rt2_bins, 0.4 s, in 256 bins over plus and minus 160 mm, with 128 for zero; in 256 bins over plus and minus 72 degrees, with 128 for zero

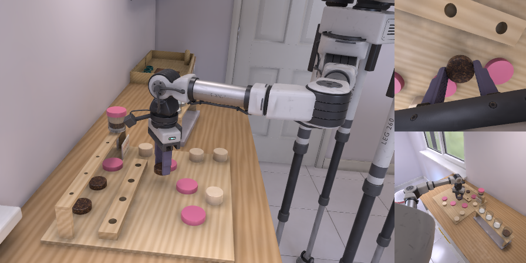R 792 -70 62, 0 0 -100, -10 -99 0, 42. Base. Camera 1143 601 515, -51 -75 -42, -84 53 7

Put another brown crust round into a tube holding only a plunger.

0 91 79 184 128 128 128 171 128 128 128
